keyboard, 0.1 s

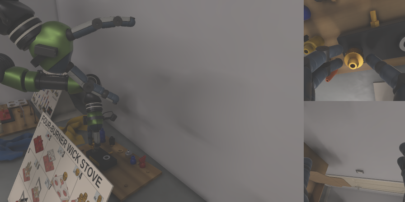R -62 91 423, 97 24 10, 24 -97 3, 126, tips 0 -75 146, 12 74 147, -12 74 147. L -225 498 771, -11 99 5, 39 9 -92, 34, tips 0 26 146, 12 -25 146, -12 -25 146. Base. Camera 562, 0 37 93, 100 0 0

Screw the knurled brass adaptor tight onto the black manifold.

L> d1 w1 i2 q11 j1
